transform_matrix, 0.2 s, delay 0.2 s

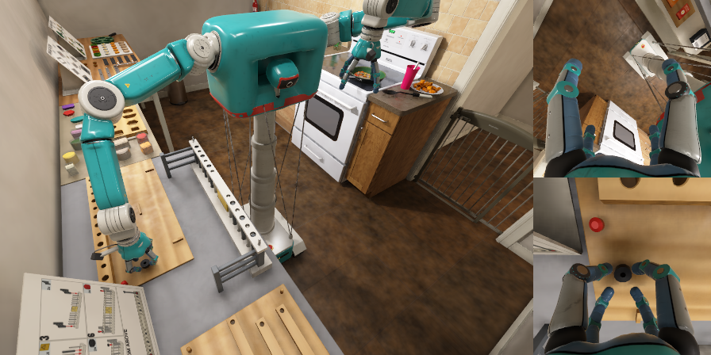R 325 -647 42, -1 -1 -100, -70 71 0, 39, tips 0 -27 123, 27 0 123, 0 26 123, -26 0 123. L 330 151 446, 0 0 -100, 0 -100 0, 126, tips 0 73 123, 73 0 123, 0 -73 123, -73 0 123. Base. Camera 836 -541 764, -60 41 -69, 54 84 3
right matrix: -0.711 -0.703 -0.008 0.325 -0.703 0.711 -0.008 -0.647 0.011 0.000 -1.000 0.042; gripper: 0.039; thumb: 0.000 -0.027 0.123; index: 0.027 0.000 0.123; middle: 0.000 0.026 0.123; ring: -0.026 0.000 0.123
left matrix: 1.000 0.002 -0.001 0.330 0.002 -1.000 0.001 0.151 -0.001 -0.001 -1.000 0.446; gripper: 0.126; thumb: 0.000 0.073 0.123; index: 0.073 0.000 0.123; middle: 0.000 -0.073 0.123; ring: -0.073 0.000 0.123
base: 0.000 0.000 0.000

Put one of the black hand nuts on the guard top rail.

right matrix: -0.711 -0.703 -0.008 0.324 -0.703 0.712 -0.009 -0.647 0.012 -0.001 -1.000 0.023
left matrix: 1.000 0.002 0.000 0.330 0.002 -1.000 0.001 0.151 0.000 -0.001 -1.000 0.446
